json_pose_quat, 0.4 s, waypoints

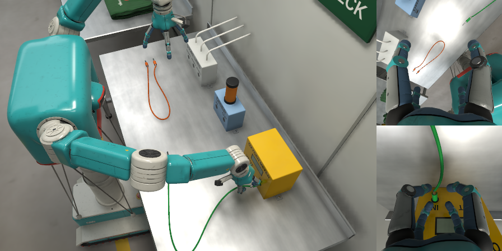R 627 -401 82, 33 5 -94, 55 80 23, 41, tips 0 -28 123, 28 0 123, 0 27 123, -27 0 123. L 419 16 425, 0 0 -100, 0 -100 0, 126, tips 0 73 123, 73 0 123, 0 -73 123, -73 0 123. Base. Camera 327 -851 1107, 11 58 -80, 98 -20 -1
{"right": {"position": [0.627, -0.401, 0.082], "rotation": [0.150, 0.307, 0.937, 0.076], "gripper": 0.041, "thumb": [0.000, -0.028, 0.123], "index": [0.028, 0.000, 0.123], "middle": [0.000, 0.027, 0.123], "ring": [-0.027, 0.000, 0.123]}, "left": {"position": [0.419, 0.016, 0.425], "rotation": [0.000, 1.000, 0.000, -0.001], "gripper": 0.126, "thumb": [0.000, 0.073, 0.123], "index": [0.073, 0.000, 0.123], "middle": [0.000, -0.073, 0.123], "ring": [-0.073, 0.000, 0.123]}, "base": [0.000, 0.000, 0.000]}

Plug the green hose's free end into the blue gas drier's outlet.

{"right": {"position": [0.541, -0.349, 0.114], "rotation": [0.116, 0.100, 0.984, 0.092], "gripper": 0.038, "thumb": [0.000, -0.026, 0.123], "index": [0.027, 0.000, 0.123], "middle": [0.000, 0.026, 0.123], "ring": [-0.026, 0.000, 0.123]}, "left": {"rotation": [0.000, 1.000, 0.000, 0.000]}}
